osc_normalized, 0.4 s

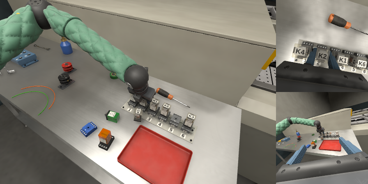R 592 -184 266, 38 92 -9, 92 -39 -2, 110. L 791 359 64, 28 29 -91, 71 -71 0, 34. Camera 630 -95 564, 20 70 -68, 97 -25 2

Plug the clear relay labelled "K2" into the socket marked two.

[-0.005, -0.001, 0.003, 0.000, 0.000, 0.000, -1.00, -0.007, 0.002, 0.005, 0.000, 0.000, 0.000, 0.10]
